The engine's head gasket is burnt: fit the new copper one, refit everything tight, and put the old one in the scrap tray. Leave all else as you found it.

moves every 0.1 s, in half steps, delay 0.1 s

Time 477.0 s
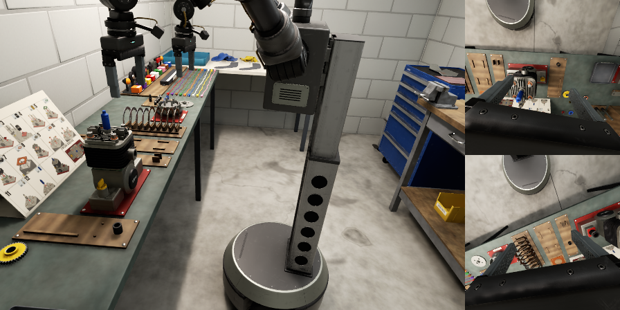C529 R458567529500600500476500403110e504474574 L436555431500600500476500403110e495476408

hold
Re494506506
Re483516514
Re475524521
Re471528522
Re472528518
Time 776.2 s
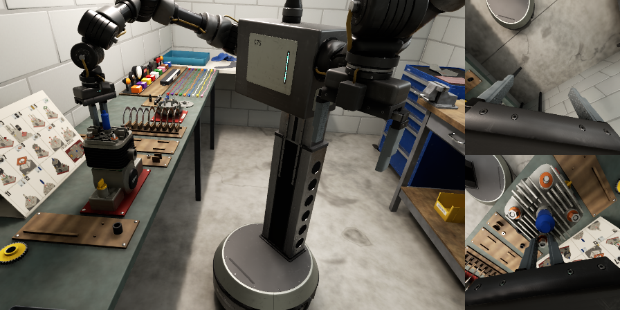C529 R399596464500600500449500414021e425507519 L550555356500600500563500422110e604476389

hold
hold
hold
R500498500500526500500
R500500500500572500500
R500500500500610500500
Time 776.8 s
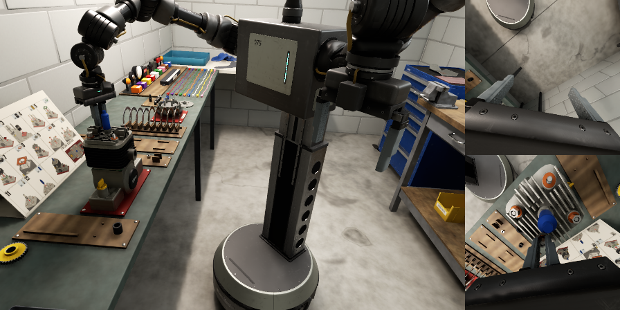C529 R399596464500600500446500416012e425507519 L550555356500600500563500422110e604476389

R500500500500626500500
R501500502500628500500e491518505
R501500502500628500500
R501500502500628500500e498504501
R503500501500626500500e501498497
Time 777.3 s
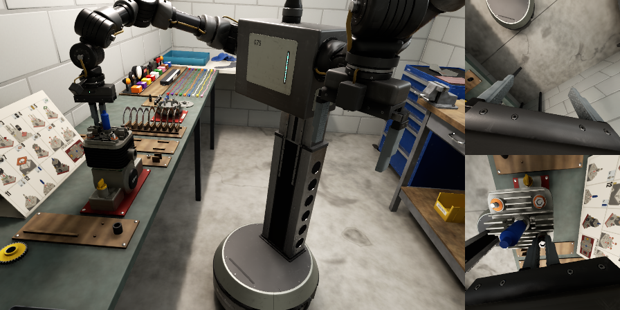C529 R399596464500600500400500502012e422512520 L550555356500600500563500422110e604476389

R503500501500628500500e500500500
R503500501500628500500e500500500
R503500501500628500500e501498497
R503500501502628499500e502500499
R504500501500628500500e499502498
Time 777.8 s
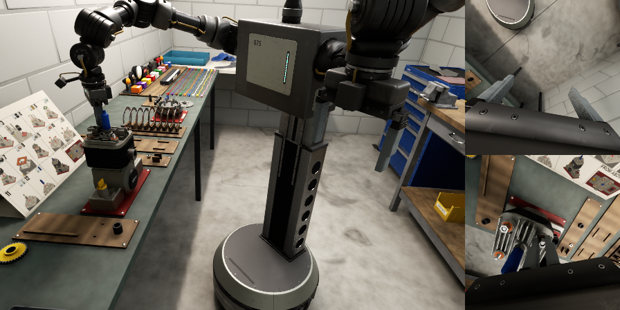C529 R398596464500600500455500589012e423512520 L550555356500600500563500422110e604476389

R504500501500628500500e500500500
R504500501499628498500e499500498
R504500499499628498500e500500500
R504500499499630498500e501500496
R504500499499626498500e501498497
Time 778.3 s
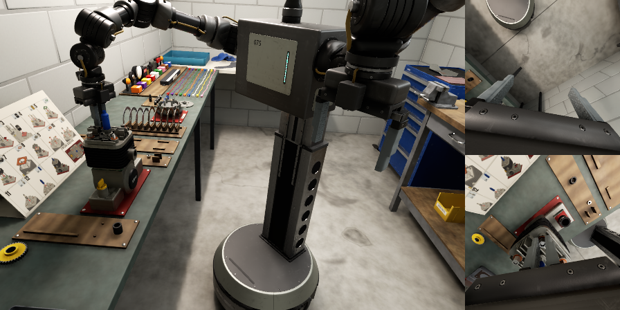C529 R399596464500600500559500581012e422512520 L550555356500600500563500422110e604476389

R504500499499626498500e499502498
R503500497500628500500e501500502
R501500497500628500500e500502500
R501500497500628500500e500502500
R501500497500628500500e500502500
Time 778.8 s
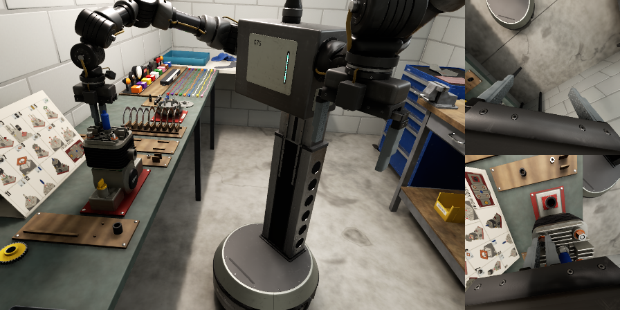C529 R399596465500600500599500486012e423512520 L550555357500600500563500422110e604476389

R501500497500630500500e499506503
R501500497500604500500
R499500498500556500500
hold
R499500498498502501500
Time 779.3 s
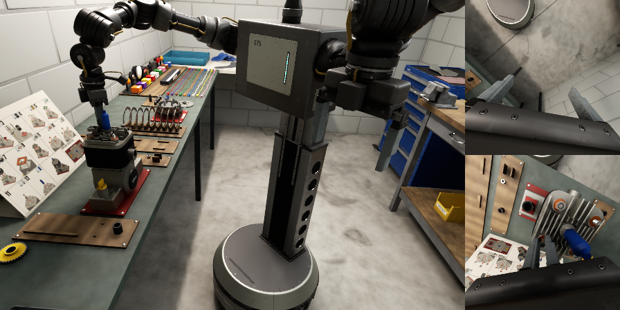C529 R399596464500600501551500414012e422513519 L550555357500600500563500422110e604476389

hold
hold
R499500498500500500510
R499500498500500500509
hold
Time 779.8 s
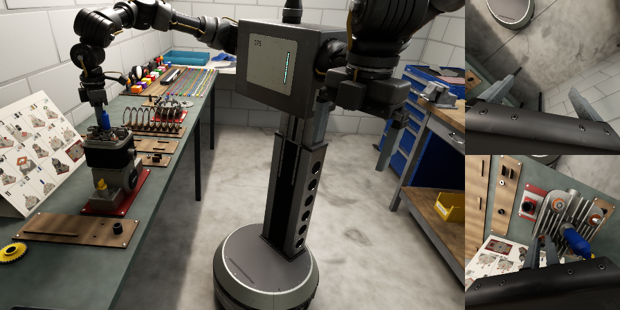C529 R399596464500600500550500413016e422514520 L550555357500600500563500422110e604476389

hold
R501498502500490500500
R501498502500450500500
R500498500500404500500e508478499
R500500500500376500500
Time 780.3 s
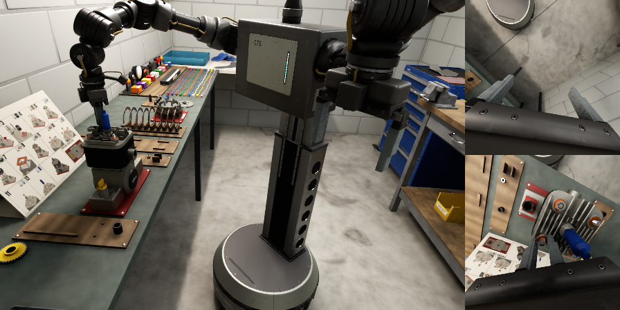C529 R399596464500600500560500420021e422513519 L550555356500600500563500422110e604476389

R500498500500368500500
R503500501500368500500
R500498500500368500500e503490503
R501500502500368500500e499500503
R498500501500368500500
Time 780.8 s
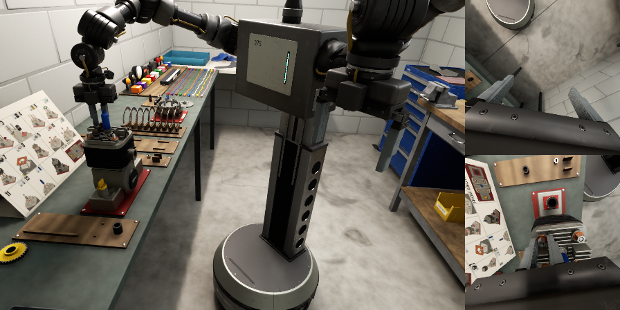C529 R399596464500600500599500516021e424508519 L550555356500600500563500422110e604476389

R498500501500368500500e500500500
R500498500500370500500e498502501
R500500500500370500500
R500500500500370500500e502498499
R500500500500370500500e499504503
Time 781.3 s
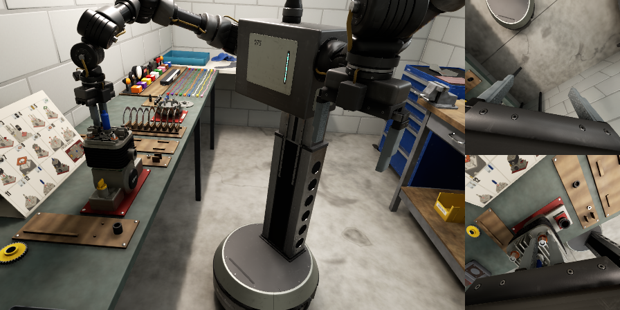C529 R399596464500600500528500596021e424508519 L550555356500600500563500422110e604476389

R500500500500370500500e497506503
R501500502500368500500
R501500502500368500500e501498502
R500498500500370500500e499504503
R500500500500370500500e497506503
